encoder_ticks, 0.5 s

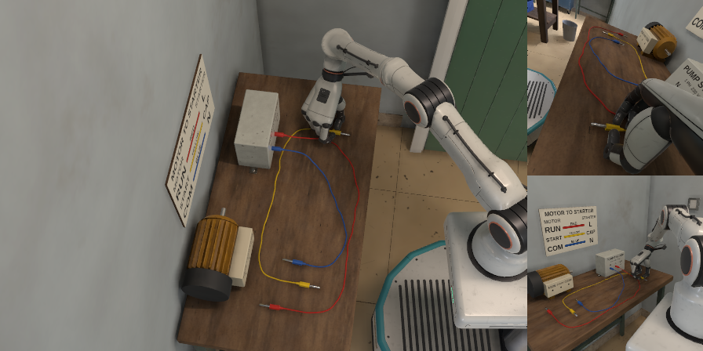R joints 57 74 46 -118 -105 93, 466 -458 -4, -17 10 -98, 53 85 0, 0, tips 25 50 154, 26 80 156, 9 61 98, -14 57 87, -30 57 79. Torso joints 575. Base. Camera 550 620 1848, 6 -45 -89, -100 -2 -6
2697,2893,2574,703,855,3108,0,25,50,154,26,80,156,9,61,98,-14,57,87,-30,57,79,575,0,0,2048

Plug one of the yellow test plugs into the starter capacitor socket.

2712,2862,2610,735,859,3100,0,25,57,151,27,72,153,10,62,91,-14,59,81,-30,59,73,575,0,0,2048
